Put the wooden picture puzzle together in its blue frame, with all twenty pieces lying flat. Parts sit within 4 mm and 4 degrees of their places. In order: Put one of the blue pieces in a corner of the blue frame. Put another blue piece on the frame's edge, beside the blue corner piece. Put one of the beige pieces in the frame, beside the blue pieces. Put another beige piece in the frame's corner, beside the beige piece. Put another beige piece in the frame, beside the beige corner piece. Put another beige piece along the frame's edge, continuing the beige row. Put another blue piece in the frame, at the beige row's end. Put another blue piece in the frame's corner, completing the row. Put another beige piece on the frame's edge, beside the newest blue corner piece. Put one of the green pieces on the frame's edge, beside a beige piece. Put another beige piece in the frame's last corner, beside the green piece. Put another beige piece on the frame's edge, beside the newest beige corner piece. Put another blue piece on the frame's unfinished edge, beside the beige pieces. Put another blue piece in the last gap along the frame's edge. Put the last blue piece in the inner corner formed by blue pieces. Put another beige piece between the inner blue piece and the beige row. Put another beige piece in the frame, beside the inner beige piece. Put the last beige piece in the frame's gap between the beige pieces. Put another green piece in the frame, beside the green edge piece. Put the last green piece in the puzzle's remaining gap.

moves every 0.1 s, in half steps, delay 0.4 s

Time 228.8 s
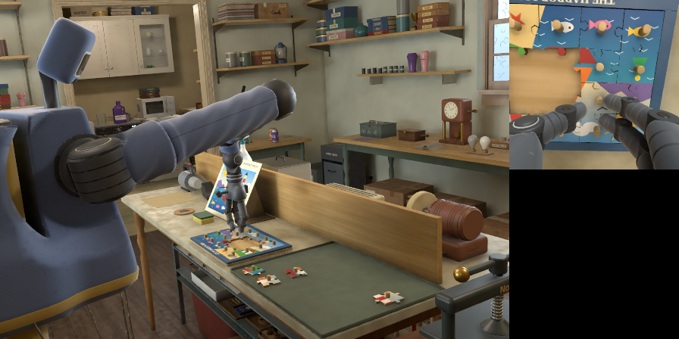C511 R476649727500600502455498589018t500479677i515522679m485518678e513525632

R531478377496504501500e552480393
R530486375496504501500e549488390
R530492375497504503500e546498387
R530494373e543500381
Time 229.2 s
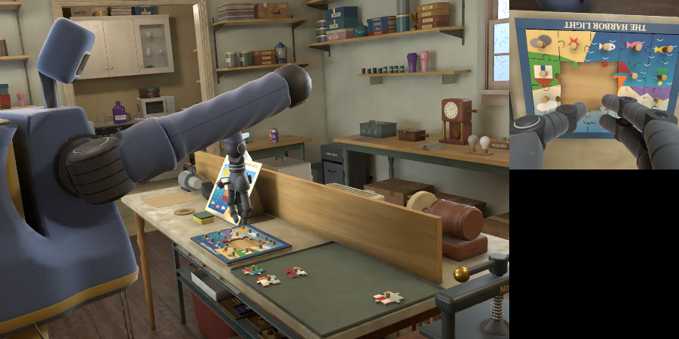C511 R481636706501600503456498590017t500479677i515520678m485518678e523515614

R532496372498504501500e537504381
R532498372e531504377
R530502373496504501500e527510376
R530510375e522516373
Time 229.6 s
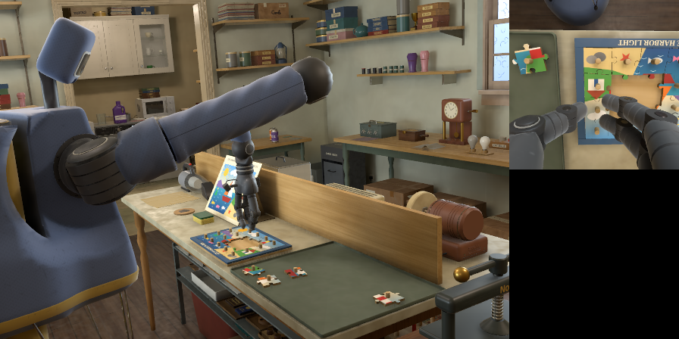C511 R488634678500600503459498591017t500479677i515520678m485518678e534512590

R530520379e516522377
R526532388498502501500e512532384
R523540400e509538395
R517546422
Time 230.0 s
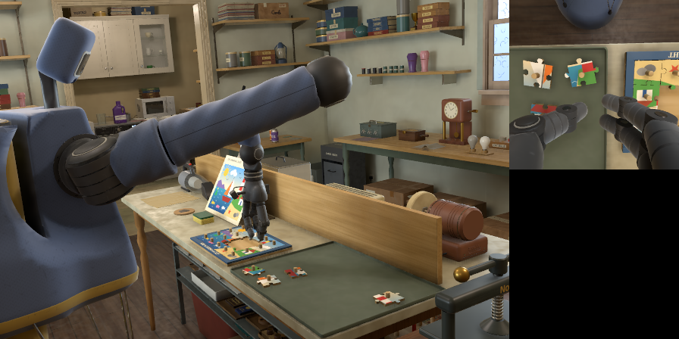C511 R495634650500600502461498592017t500479677i515520678m485518678e541512562

R512546449
R504542472
R501530487
R498514499
